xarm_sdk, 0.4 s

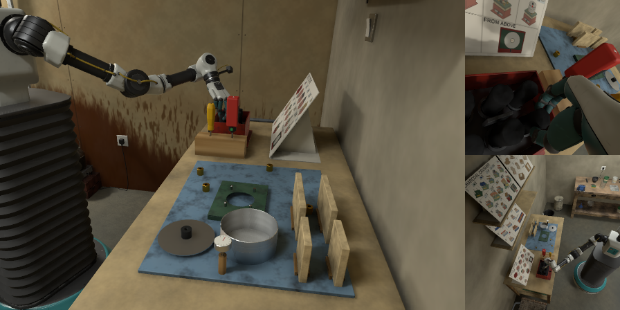R 492 -596 115, 0 -1 -100, -45 -89 1, 25, tips 15 26 124, 24 66 125, 6 67 125, -10 43 56, -22 42 51. Base. Camera -631 -1247 505, 81 43 -40, 48 -87 3
arm.set_servo_cartesian([492.2, -596.4, 115.0, 179.7, -0.5, -26.6])
arm.set_gripper_position(223)
arm.move_thumb(14.8, 26.1, 123.8)
arm.move_index(23.5, 65.9, 125.4)
arm.move_middle(6.1, 66.7, 124.7)
arm.move_ring(-9.9, 43.0, 56.0)
arm.move_little(-22.0, 42.1, 50.6)
base.move(0.0, 0.0, 0.0)

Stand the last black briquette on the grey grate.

arm.set_servo_cartesian([492.7, -596.5, 114.4, 179.7, -0.5, -26.6])
arm.set_gripper_position(219)
arm.move_thumb(14.8, 24.7, 123.8)
arm.move_index(23.5, 66.5, 125.4)
arm.move_middle(6.1, 67.3, 124.7)
arm.move_ring(-10.0, 43.2, 56.0)
arm.move_little(-21.7, 42.1, 50.5)
base.move(0.0, 0.1, 0.0)
